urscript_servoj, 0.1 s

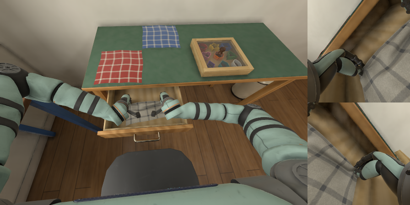R joints 50 41 -68 119 34 -102 117, 464 -93 700, 14 0 -99, 99 0 14, 0, tips 13 39 102, 19 49 104, 4 49 104. L joints 89 43 -112 120 42 -92 152, 464 102 700, 15 0 -99, -99 0 -15, 0, tips 12 -40 102, 21 -45 105, 3 -46 104. Torso joints 163. Base. Head -5 50. Camera 186 -7 1255, 44 -6 -89, -9 -100 2
servoj([0.8726, 0.7241, -1.1938, 2.0742, 0.5986, -1.7812, 2.0418]) # right
rq_move(255) # right
set_thumb([0.013, 0.039, 0.102]) # right
set_index([0.019, 0.049, 0.104]) # right
set_middle([0.004, 0.049, 0.104]) # right
servoj([1.5477, 0.7556, -1.9568, 2.0908, 0.7312, -1.6144, 2.6592]) # left
rq_move(255) # left
set_thumb([0.012, -0.040, 0.102]) # left
set_index([0.021, -0.045, 0.105]) # left
set_middle([0.003, -0.046, 0.104]) # left
set_torso([0.163])
set_base([0.000, 0.000, 0.0000])
set_head([-0.0877, 0.8716])

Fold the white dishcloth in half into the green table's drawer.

servoj([0.8726, 0.7227, -1.2031, 2.0593, 0.5736, -1.7616, 2.0414]) # right
set_thumb([0.017, 0.058, 0.091]) # right
set_index([0.017, 0.034, 0.097]) # right
set_middle([0.004, 0.042, 0.101]) # right
servoj([1.5107, 0.7595, -1.9271, 2.0734, 0.7083, -1.6190, 2.6347]) # left
set_thumb([0.017, -0.061, 0.090]) # left
set_index([0.016, -0.029, 0.097]) # left
set_middle([0.004, -0.039, 0.100]) # left
